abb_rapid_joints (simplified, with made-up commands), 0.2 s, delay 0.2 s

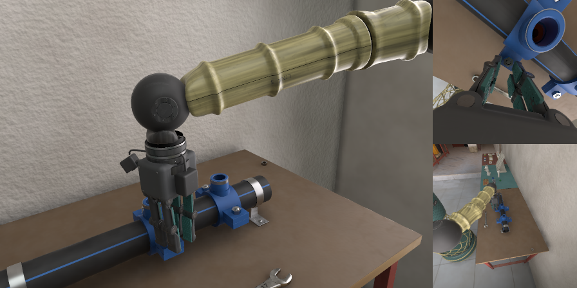R joints 100 28 75 104 97 78 52, 703 11 100, 0 0 -100, 37 -93 0, 24. Torso joints 600. Camera 250 182 453, 80 -46 -37, -51 -86 -4
MoveAbsJ [100.5,27.7,75.1,103.9,96.7,78.2,52.4], v10, fine, tool0;
g_MoveTo 24.0;
Set_torso [600.0];

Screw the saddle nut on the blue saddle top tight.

MoveAbsJ [99.4,28.7,76.3,102.9,96.1,79.3,5.1], v50, fine, tool0;
